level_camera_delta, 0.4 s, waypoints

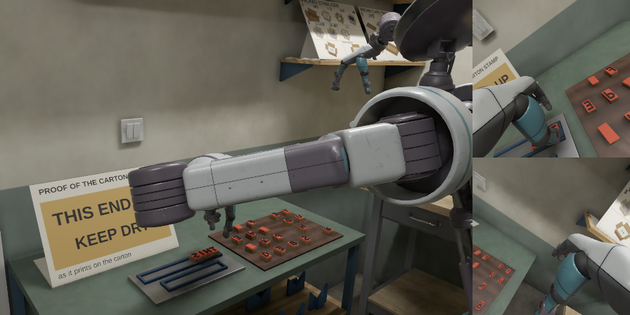R 443 132 1559, 0 100 0, -66 0 75, 119, tips 21 -14 152, 30 130 154, 6 130 155. L -33 583 1237, 0 100 0, 68 1 -73, 29, tips 21 -24 153, 22 -93 155, 9 -54 92. Base. Camera 1500, 1 26 96, 100 -4 0

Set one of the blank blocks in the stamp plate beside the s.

R500500500500500500500 L613509611499497500500t500500500i500501500m500500501 B500500500
